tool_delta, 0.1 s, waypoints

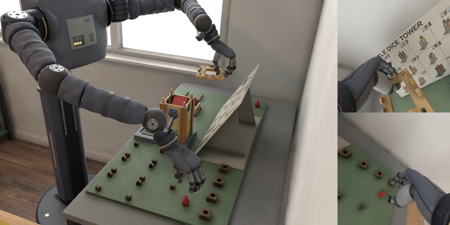R 68 680 805, 0 100 0, 91 0 -41, 34, tips 15 22 125, 21 71 125, 4 72 125, -12 72 122, -28 73 109. L 239 535 1324, 1 100 0, -93 2 36, 21, tips 15 -22 125, 21 -59 126, 4 -58 126, -12 -58 122, -28 -54 109. Base. Camera 784, 1 48 88, 100 -2 0

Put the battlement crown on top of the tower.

R500499499500500498501t500500500i501499500m500500500r500500500l500500500 L571528497500500500486t499472491i499516494m500507497r500504498
